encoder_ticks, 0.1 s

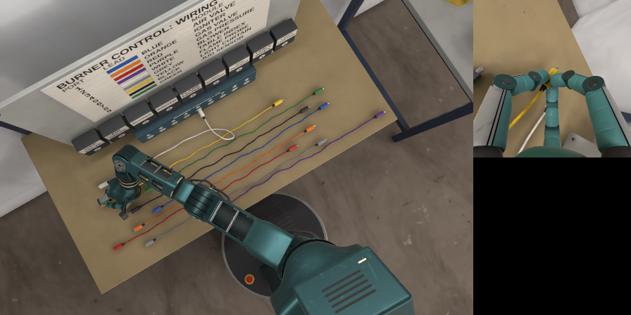R joints -30 47 41 41 -102 -7, 494 431 59, 7 77 -63, 89 24 39, 7, tips 0 -14 151, 5 3 147, -13 8 152. Torso joints 668. Base. Camera 269 62 1281, 11 -6 -99, -51 -86 0
1703,2583,2516,2512,891,1967,7,0,-14,151,5,3,147,-13,8,152,668,0,0,2048

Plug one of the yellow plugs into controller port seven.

1703,2585,2502,2511,899,1960,0,0,-11,150,9,5,149,-8,4,149,695,0,0,2048
